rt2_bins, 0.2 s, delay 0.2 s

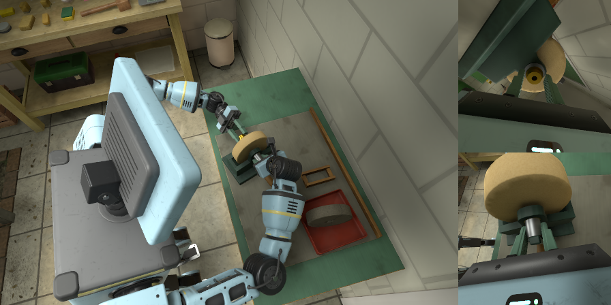R 508 141 975, -14 65 -75, 98 21 0, 27. L 481 264 980, 22 -98 0, 57 13 81, 40. Base. Camera 289 -301 1922, 11 47 -87, 94 -33 -6

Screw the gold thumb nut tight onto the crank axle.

0 128 128 128 128 128 128 254 127 128 128 108 212 124 163 128 128 128
